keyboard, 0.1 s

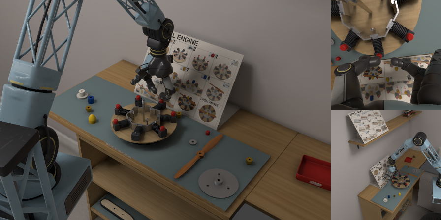R -17 840 1257, 1 100 0, -64 1 77, 24, tips 0 -25 158, 30 123 159, 0 22 160, -30 120 161. Base. Camera 1844, 1 59 81, 100 -1 0

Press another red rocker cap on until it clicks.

> f3 w1 ring 0 2 -1
